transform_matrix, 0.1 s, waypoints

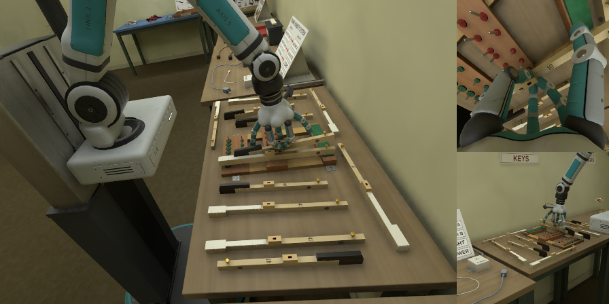R 505 58 82, 14 1 -99, -1 -100 -2, 8, tips 0 -11 146, 89 -29 145, 7 10 145, -6 10 145, -89 -29 145. Base. Camera 426 -535 537, -12 78 -61, 98 1 -17
matrix: 0.990 -0.009 0.143 0.505 -0.011 -1.000 0.014 0.058 0.143 -0.016 -0.990 0.082; gripper: 0.008; thumb: 0.000 -0.011 0.146; index: 0.089 -0.029 0.145; middle: 0.007 0.010 0.145; ring: -0.006 0.010 0.145; little: -0.089 -0.029 0.145
base: 0.000 0.000 0.000

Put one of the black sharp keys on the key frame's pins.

matrix: 0.989 -0.010 0.148 0.505 -0.013 -1.000 0.018 0.059 0.148 -0.020 -0.989 0.073; gripper: 0.016; thumb: 0.000 0.017 0.122; middle: -0.002 -0.014 0.127; ring: 0.003 -0.015 0.127; little: -0.090 -0.029 0.145
